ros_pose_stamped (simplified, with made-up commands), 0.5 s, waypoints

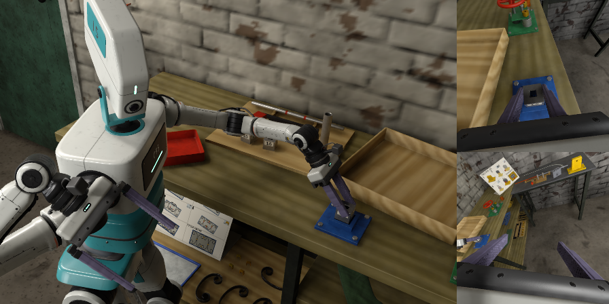R 250 -378 333, 76 0 -65, -37 -82 -43, 128. L 691 155 69, 59 -24 -77, -38 -93 0, 46. Base. Camera 503 -999 1025, -13 82 -56, 99 17 2
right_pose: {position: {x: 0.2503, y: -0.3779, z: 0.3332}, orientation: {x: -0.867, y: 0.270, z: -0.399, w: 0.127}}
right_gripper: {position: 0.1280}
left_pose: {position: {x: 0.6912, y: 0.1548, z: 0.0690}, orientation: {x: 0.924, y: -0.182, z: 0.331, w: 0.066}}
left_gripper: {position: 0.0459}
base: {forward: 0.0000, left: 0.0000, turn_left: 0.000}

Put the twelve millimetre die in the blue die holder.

right_pose: {position: {x: 0.2498, y: -0.3780, z: 0.3334}, orientation: {x: -0.867, y: 0.269, z: -0.399, w: 0.127}}
left_pose: {position: {x: 0.6917, y: 0.1545, z: 0.0522}, orientation: {x: 0.922, y: -0.182, z: 0.337, w: 0.065}}
left_gripper: {position: 0.0358}
